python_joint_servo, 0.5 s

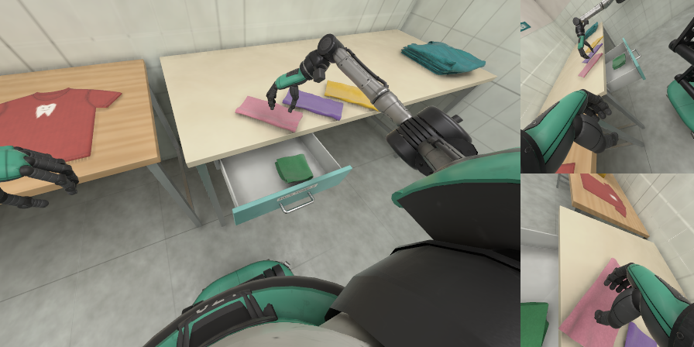R joints 61 49 -40 66 89 -74 -51, 606 -337 876, -1 1 -100, 60 80 0, 50, tips 15 15 125, 21 80 126, 4 79 125, -13 80 122, -27 82 109. L joints 53 83 -47 111 120 -65 -58, 427 271 932, 1 -10 -100, -25 96 -10, 35, tips 15 -22 124, 21 -72 125, 4 -72 125, -12 -72 122, -28 -75 109. Torso joints 227. Base. Head -23 49. Camera 132 -30 1265, 49 -26 -83, -39 -92 6
right.servo_j([1.072, 0.863, -0.697, 1.158, 1.555, -1.288, -0.887])
right.gripper.move(0.050)
right.move_thumb(0.015, 0.015, 0.125)
right.move_index(0.021, 0.080, 0.126)
right.move_middle(0.004, 0.079, 0.125)
right.move_ring(-0.013, 0.080, 0.122)
right.move_little(-0.027, 0.082, 0.109)
left.servo_j([0.928, 1.455, -0.822, 1.932, 2.102, -1.128, -1.011])
left.gripper.move(0.035)
left.move_thumb(0.015, -0.022, 0.124)
left.move_index(0.021, -0.072, 0.125)
left.move_middle(0.004, -0.072, 0.125)
left.move_ring(-0.012, -0.072, 0.122)
left.move_little(-0.028, -0.075, 0.109)
torso.move(0.227)
base.move(0.000, 0.000, 0.000)
head.move(-0.400, 0.849)

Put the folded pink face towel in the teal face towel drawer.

right.servo_j([1.213, 0.655, -0.743, 0.836, 1.424, -1.198, -0.864])
right.move_index(0.021, 0.080, 0.125)
left.servo_j([0.927, 1.455, -0.822, 1.931, 2.103, -1.128, -1.012])
left.move_middle(0.004, -0.073, 0.125)
left.move_ring(-0.012, -0.072, 0.121)
left.move_little(-0.027, -0.075, 0.109)
